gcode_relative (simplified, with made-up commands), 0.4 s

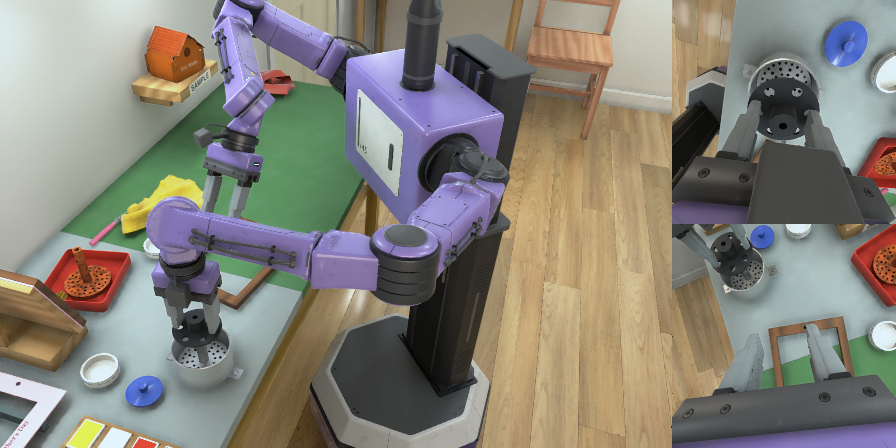R 466 28 193, 44 34 -84, 61 -80 -1, 50. L 564 204 119, 0 0 -100, 83 -55 0, 52. Base. Camera 621 914 877, -31 -71 -63, -92 40 1

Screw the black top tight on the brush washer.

T2 G91 G1 X0.2 Y0.0 Z10.8 A0.0 B0.0 C0.0 S54.9
